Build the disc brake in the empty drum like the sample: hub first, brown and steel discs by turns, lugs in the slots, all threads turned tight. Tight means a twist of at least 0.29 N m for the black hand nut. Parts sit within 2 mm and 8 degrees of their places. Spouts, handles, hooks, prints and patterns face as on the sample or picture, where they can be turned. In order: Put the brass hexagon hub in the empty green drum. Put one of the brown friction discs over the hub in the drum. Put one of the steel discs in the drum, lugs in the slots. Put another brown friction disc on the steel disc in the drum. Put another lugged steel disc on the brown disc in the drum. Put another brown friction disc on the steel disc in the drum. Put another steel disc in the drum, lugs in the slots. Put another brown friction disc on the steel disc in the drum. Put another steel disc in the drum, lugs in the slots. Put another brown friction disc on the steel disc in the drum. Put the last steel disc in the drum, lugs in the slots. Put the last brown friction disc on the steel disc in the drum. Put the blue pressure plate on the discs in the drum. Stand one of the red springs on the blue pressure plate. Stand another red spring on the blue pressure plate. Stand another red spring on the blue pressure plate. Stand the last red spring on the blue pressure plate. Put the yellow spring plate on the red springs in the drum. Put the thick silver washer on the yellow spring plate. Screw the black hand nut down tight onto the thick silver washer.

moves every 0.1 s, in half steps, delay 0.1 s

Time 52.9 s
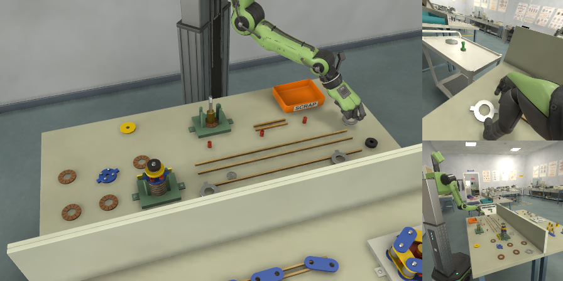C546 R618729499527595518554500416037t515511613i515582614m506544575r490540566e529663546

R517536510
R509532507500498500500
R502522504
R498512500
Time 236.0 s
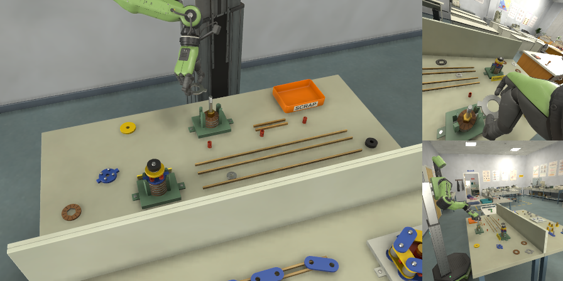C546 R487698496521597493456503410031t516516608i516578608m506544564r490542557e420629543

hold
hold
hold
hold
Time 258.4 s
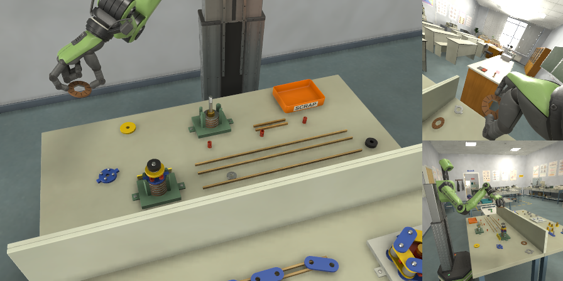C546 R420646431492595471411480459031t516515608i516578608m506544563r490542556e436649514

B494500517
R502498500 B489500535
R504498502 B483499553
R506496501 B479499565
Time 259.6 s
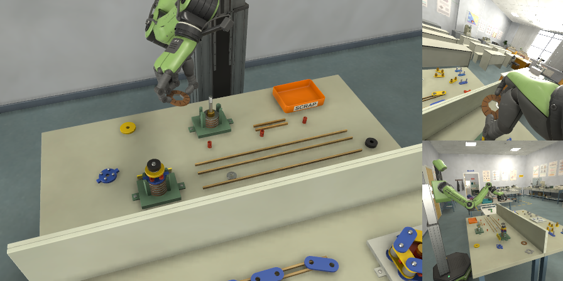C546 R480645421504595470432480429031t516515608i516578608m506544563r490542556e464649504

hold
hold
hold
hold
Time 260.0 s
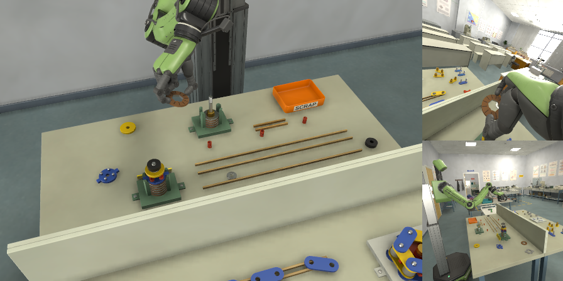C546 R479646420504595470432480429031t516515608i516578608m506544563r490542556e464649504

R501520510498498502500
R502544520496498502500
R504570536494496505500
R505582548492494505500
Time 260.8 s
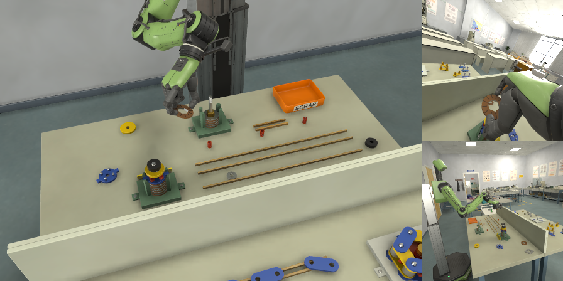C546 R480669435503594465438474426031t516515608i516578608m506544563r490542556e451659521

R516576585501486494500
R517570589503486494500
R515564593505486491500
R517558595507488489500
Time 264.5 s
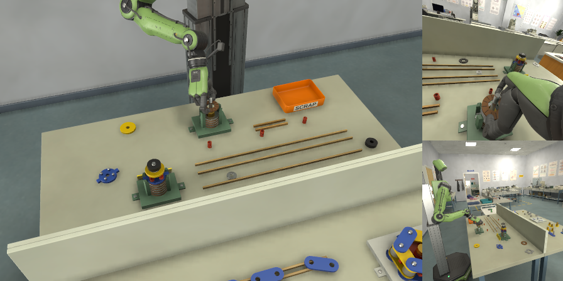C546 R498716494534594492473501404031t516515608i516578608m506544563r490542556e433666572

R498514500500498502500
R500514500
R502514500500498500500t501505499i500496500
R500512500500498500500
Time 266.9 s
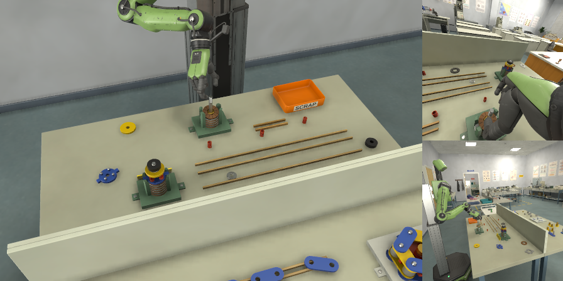C546 R498699494532594486458501409037t515511613i515582614m506543574r490540566e431664565

hold
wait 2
B500500499
B500500494
B500500486
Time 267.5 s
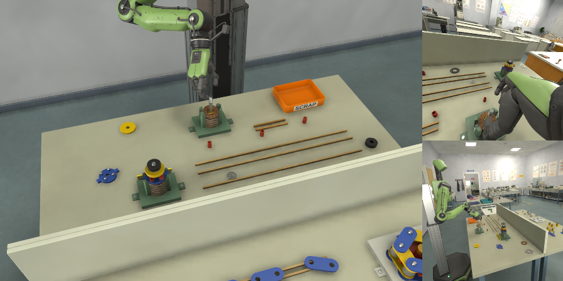C546 R498699494532594486458501409037t515511613i515582614m506543575r490540566e431664565

B500500476
B500500469
B500500461
B500500455
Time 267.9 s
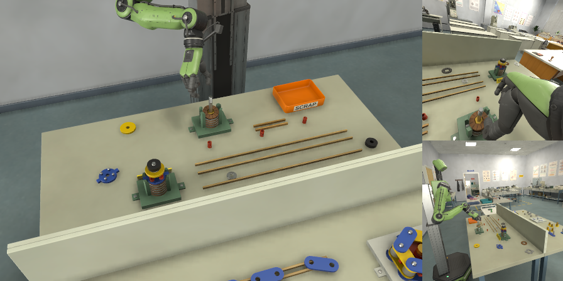C546 R490699496531594484452501412037t515511613i515582614m506543575r490540566e429664570

R498500500 B500500448
B500500442
B500500436
B500500430
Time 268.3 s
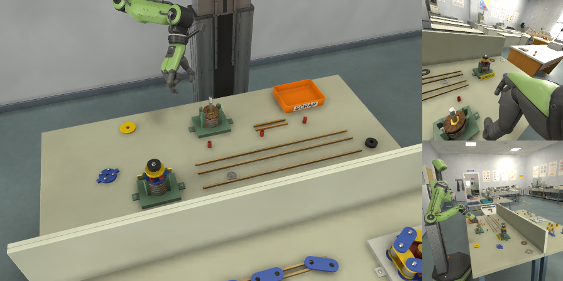C546 R473699501528594479439501421037t515511613i515582614m506543575r490540566e424664583

B501500426
B501500422
B500500418
B500500415
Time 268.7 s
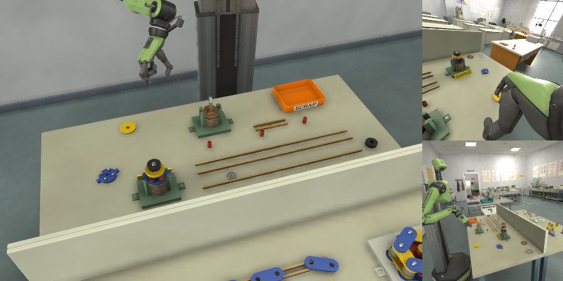C546 R452699513523594474423501436037t515511613i515582614m506543575r490540566e421664603

R500498502 B500500413
B501500412
R500500500 B500500411
R500500500 B500500410
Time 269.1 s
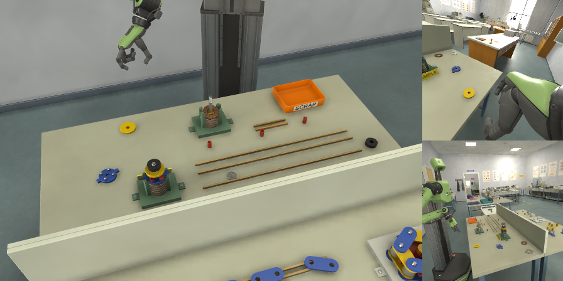C546 R431699532516594469410501456037t515511613i515582614m506543575r490540566e423664627

B500500410
B501500412
B501500415
B500500418
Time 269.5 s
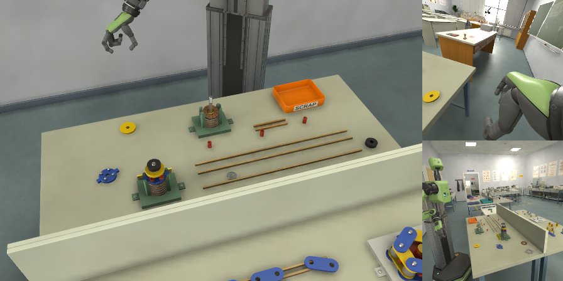C546 R415699557508594466402501480037t515511613i515582614m506543575r490540566e431664650

B500500422
B500500425
B500500430
B500500435
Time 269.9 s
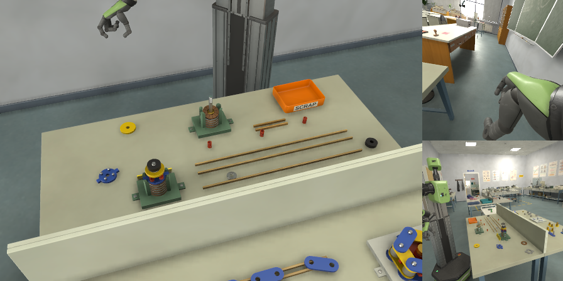C546 R406699581500594465400501502037t515511613i515582614m506543575r490540566e443664669

B501500442
R500500498 B501500449
B500500455
R500500498 B500500462
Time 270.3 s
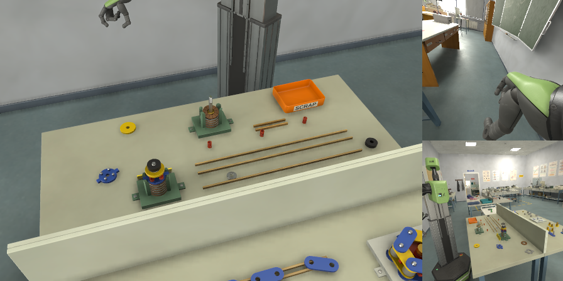C546 R403699599494594465402501518037t515511613i515582614m506543575r490540566e454664680

B500500469
B500500477
B500500485
R500500496
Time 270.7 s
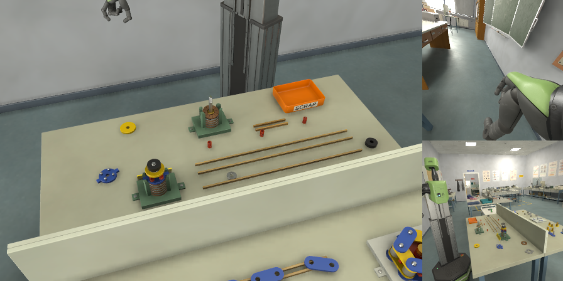C546 R403699609492594466404501527037t515511613i515582614m506543575r490540566e462664686

B506500499
R500500498 B519500500
B536500500
B549500499
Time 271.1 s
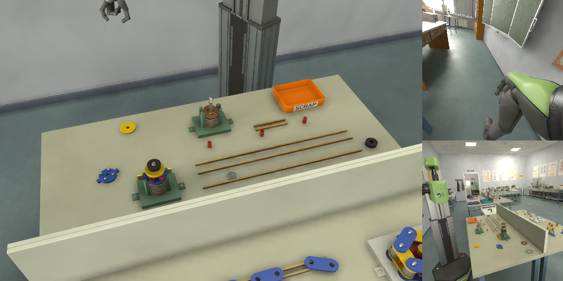C546 R401698607491593466404501527037t515511613i515582614m506543575r490540566e460664684

B557500499
B560500499
B557500499
B549500499
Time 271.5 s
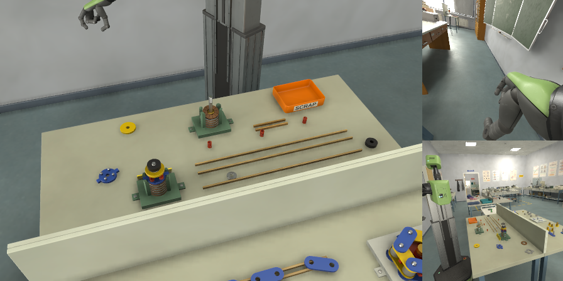C546 R381699591492594466404501527037t515511613i515582614m506543575r490540566e443664670

B537500500
B521500500
B507500502
B499500507
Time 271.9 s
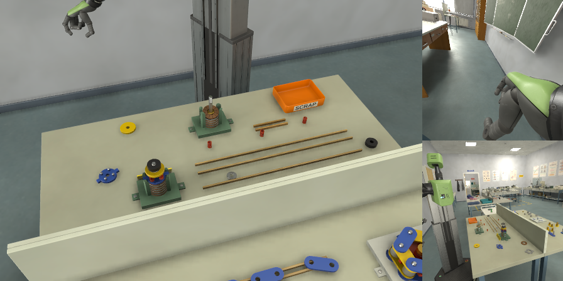C546 R371699582492594466404501527037t515511613i515582614m506543575r490540566e431665660

B498500516
B499500525
B500500533
B501500539
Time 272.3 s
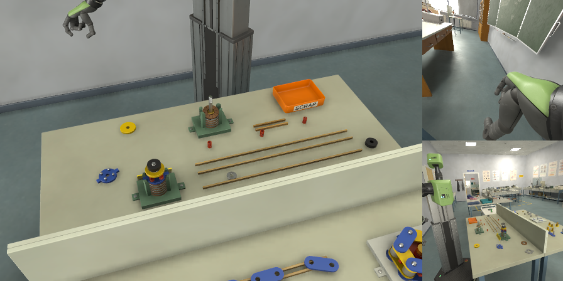C546 R372699578493594465403501523037t515511613i515582614m506543575r490540566e429664658

R502498498 B501500546
B500500552
B500500558
B500500564
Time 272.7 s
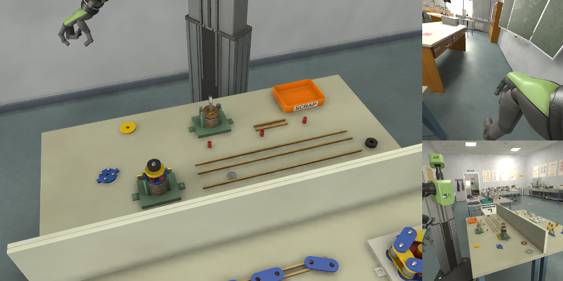C546 R373699562498594465400501509037t515511613i515582614m506543575r490540566e419665650

B500500570
R500500498 B500500574
B500500578
B500500582
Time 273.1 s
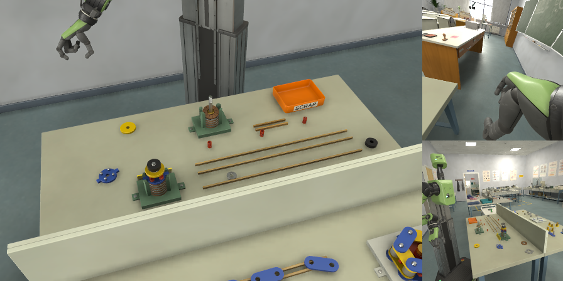C546 R379699540505594465401501489037t515511613i515582614m506543575r490540566e408665636

B500500585
B500500588
B500500589
B500500590
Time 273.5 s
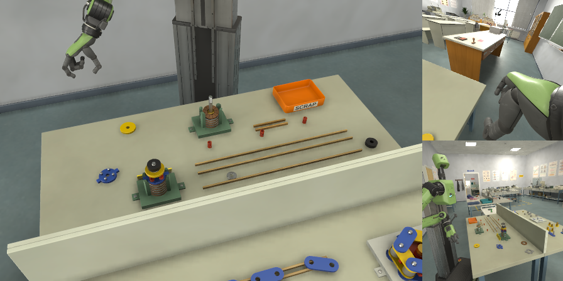C546 R393699515513594467406501466037t515511613i515582614m506543575r490540566e397665615

R502500500 B500500589
B499500589
B499500587
B500500585
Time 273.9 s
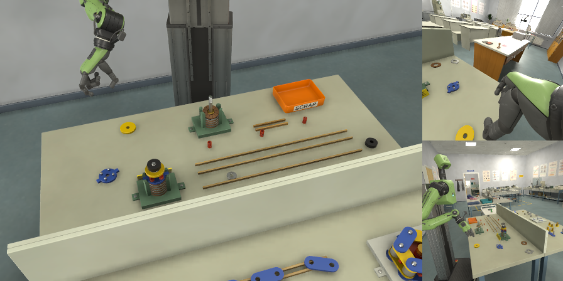C546 R412699494521594472418501443037t515511613i515582614m506543575r490540566e391665592

B500500582
B500500578
B500500574
B500500570
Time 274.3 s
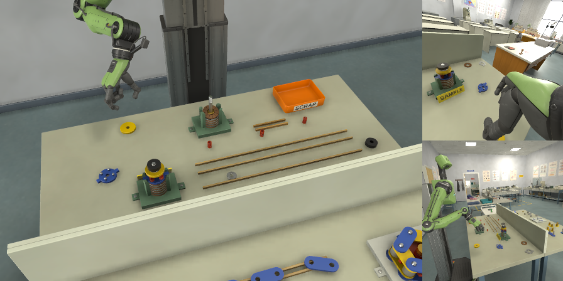C546 R434699479527594477433501426037t515511613i515582614m506543575r490540566e392665569

R500500500 B500500564
B500500558
B500500551
B500500544
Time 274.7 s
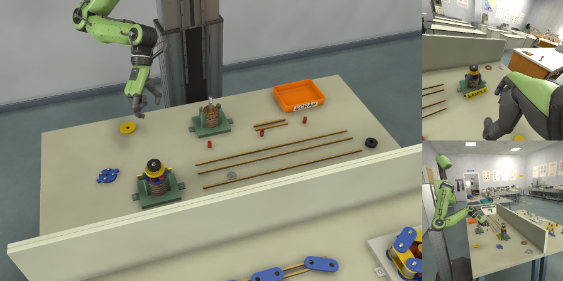C546 R453699471530594482447501415037t515511613i515582614m506543575r490540566e396665552

B500500538
R498500502 B500500530
B500500522
B500500514
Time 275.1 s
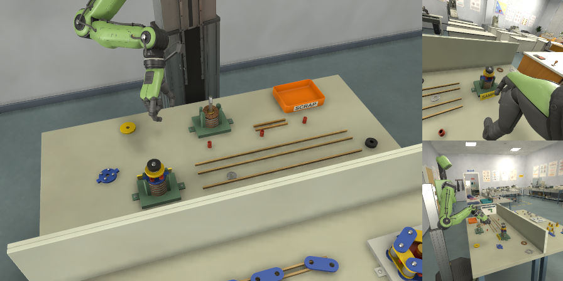C546 R465699469532594486456501410037t515511613i515582614m506543575r490540566e399665542

hold
hold
hold
R509506511502494500500 B500500500
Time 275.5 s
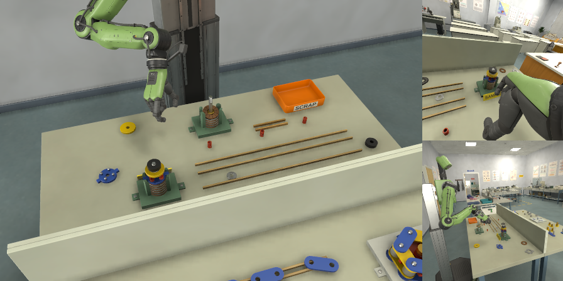C546 R467699468532594486458501409037t515511613i515582614m506543575r490540566e400665539

R520512522502488498500
R534518535502480496500
R543520544502476496500
R551520551502472496500
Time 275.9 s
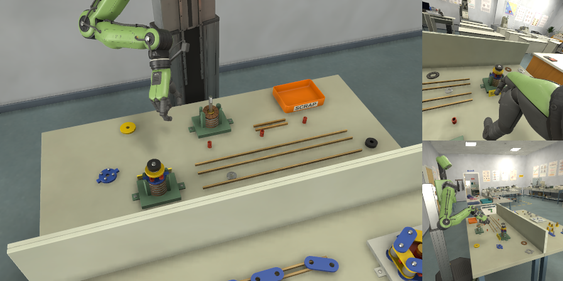C546 R471702473535593491467503405037t515511613i515582614m506543575r490540566e402667544

R556518555499470494500
R551514551495472494500
R544508544493476495500
R533504533496484496500
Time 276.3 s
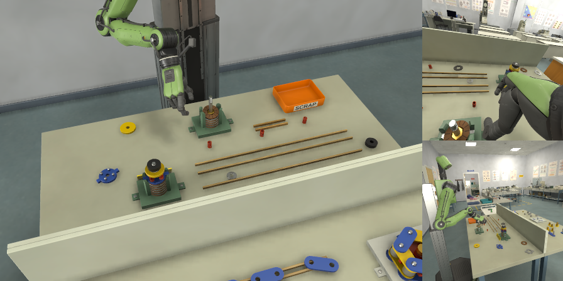C546 R482705484539592497487502401037t515511613i515582614m506543575r490540566e412673559

R522502524496490498500
R511502513498494498500
R505502506
hold
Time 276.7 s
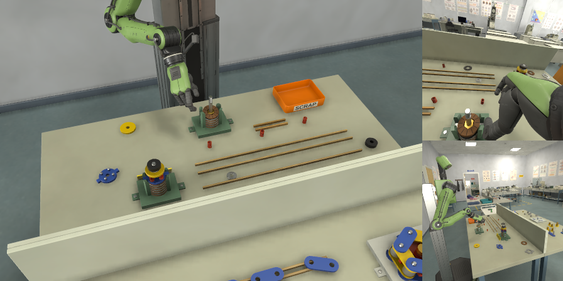C546 R486705488541591497494500400037t515511613i515582614m506543575r490540566e417674567

hold
hold
R500490500e502490500
R500474500e502474500
R500460500e502460500
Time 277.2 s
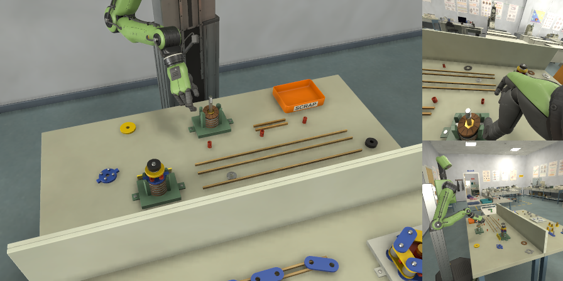C546 R486705488541591497494500400037t515511613i515582614m506543575r490540566e417673568

R500458500e502458500
R500468500e502468500
Re502484500
hold
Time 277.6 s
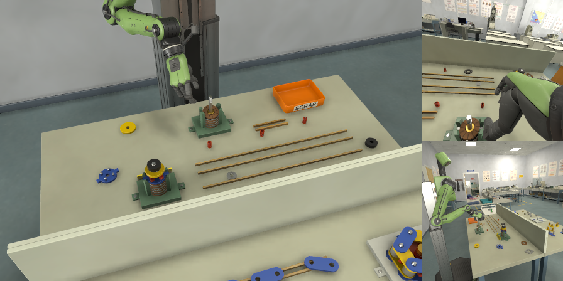C546 R486697488541591497494500400037t515511613i515582614m506543575r490540566e417666568

R500500500
hold
hold
B500500502
B500500512
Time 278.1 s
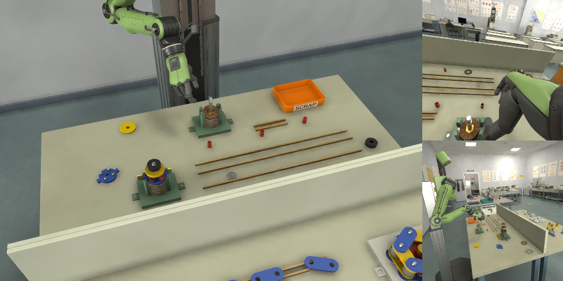C546 R486697488541591497494500400037t515511613i515582614m506543575r490540566e417665568

B500500528
R502500500 B500500539
B500500536
B500500520
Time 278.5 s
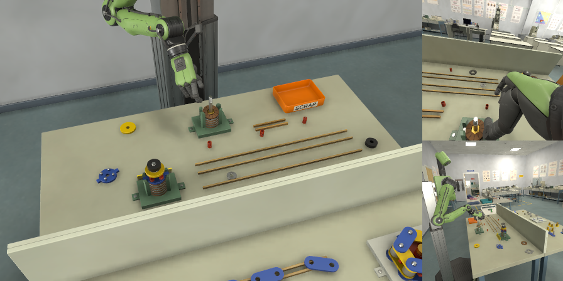C546 R492697488541591500500500400037t515511613i515582614m506543575r490540566e419665563

hold
hold
R498502500t500498503i500503505 B500500500
R498504500t500494510i500510512
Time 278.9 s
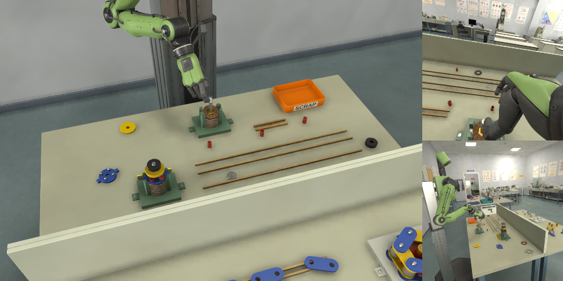C546 R496697488541591501504500400037t515511613i515582614m506543575r490540566e419665561

R498504500t501492511i500509510
Rt500495507
R500500500t500497503
Rt500498501
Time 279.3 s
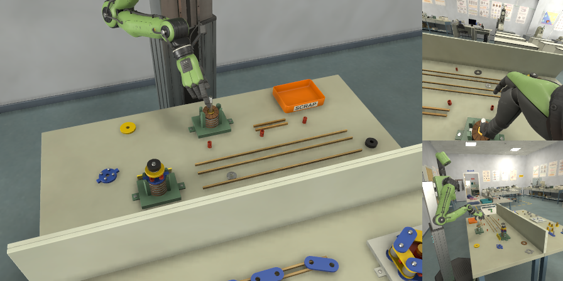C546 R495697488541591501504500400050t516503624i515593625m506543575r490540566e419665561

hold
Rt499499499
hold
hold
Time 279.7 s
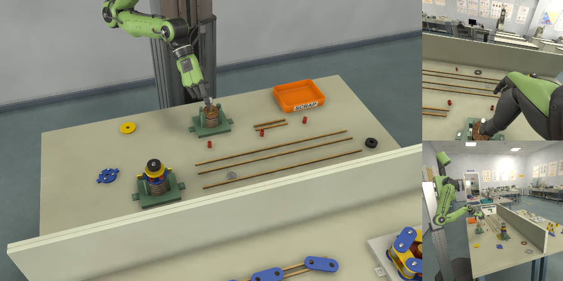C546 R495697488541591501504500400052t516501625i515593625m506543575r490540566e419665561

R496518500
R494536501500498500500
R494550503
R498552502500498500500
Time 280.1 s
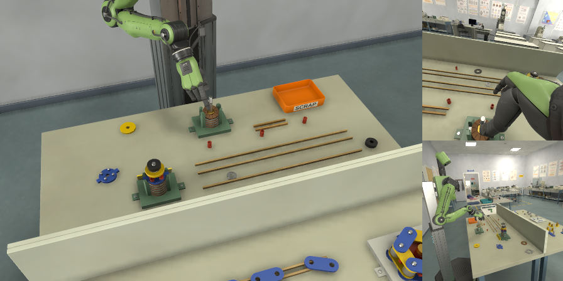C546 R495701488541591502504500400052t515501624i515593625m506543575r490540566e418664562

R502552500500498500500
R502548500500498502500
R500538500
R500526500
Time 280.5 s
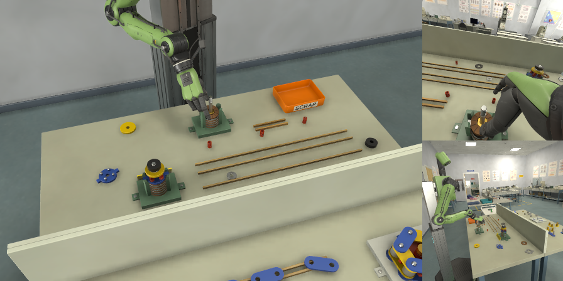C546 R495711488541591502506500400052t515501624i515593625m506543575r490540566e421665564

R500516498
R500512500
R500510500
R500510500
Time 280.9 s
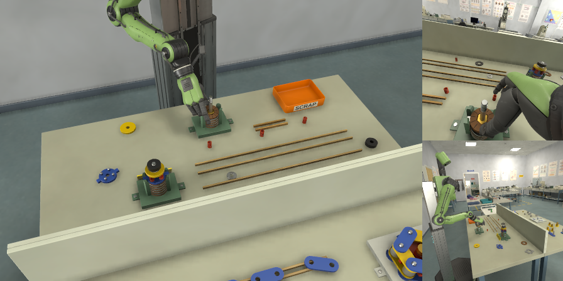C546 R495715488540591503506500400052t515501624i515593625m506543575r490540566e422666565

R500510500
R500510500
R500508500
R502500500
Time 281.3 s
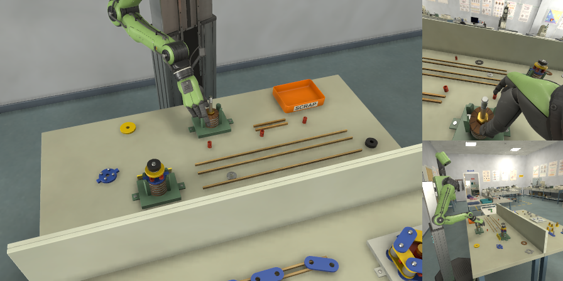C546 R494718488540591503506500400052t515501624i515593625m506543575r490540566e422666565

R502482500
R500464500
R498448500
R498438500
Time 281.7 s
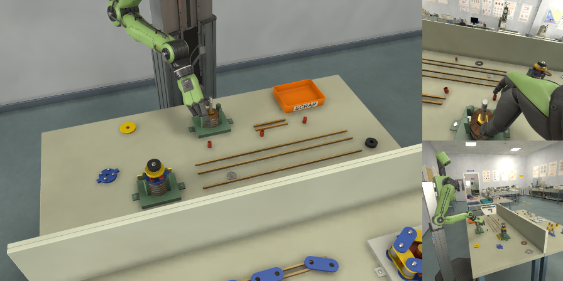C546 R495715488540591503506500400052t515501624i515593625m506543575r490540566e422666565

R500434500500502500500
R500438502
R504450500500502498500
R506466499500502500500
